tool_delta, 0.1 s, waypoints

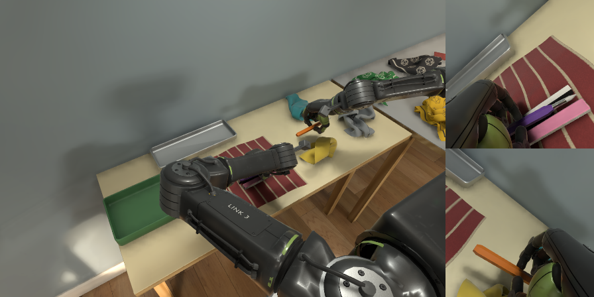R 294 631 669, 0 100 -1, -50 1 87, 4, tips 18 31 106, 20 55 108, 7 45 65, -10 42 57, -21 41 52. L 101 716 541, -1 100 -1, 51 0 -86, 2, tips 17 -34 107, 18 -57 109, 6 -44 65, -10 -42 57, -22 -41 52. Base. Camera 1515, -2 74 68, 100 2 0

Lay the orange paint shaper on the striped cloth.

R500500500500500500496t500502499i500496498m500499500r501499501l501499501 L501500499499501499507t500505500i499493499m500500500r500500501l501501501 B500499500
